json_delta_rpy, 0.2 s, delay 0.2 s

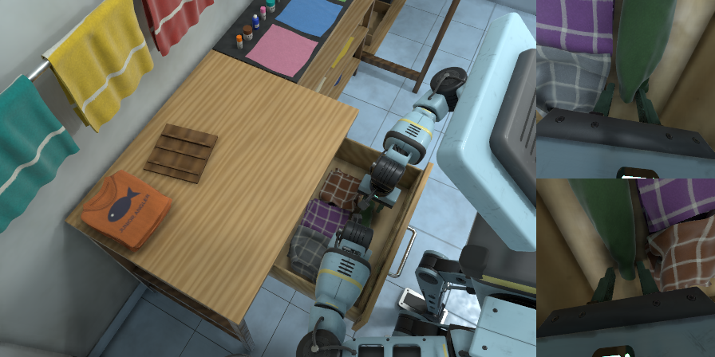R 383 -119 658, 0 0 -100, 100 -2 0, 38. L 386 90 656, 0 -1 -100, -100 2 0, 38. Base. Camera 393 494 1811, 25 -41 -88, -87 -49 -2

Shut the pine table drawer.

{"right": {"position": {"x": 2.2, "y": -0.7, "z": 20.1}}, "left": {"position": {"x": 2.1, "y": 0.9, "z": 20.5}}}
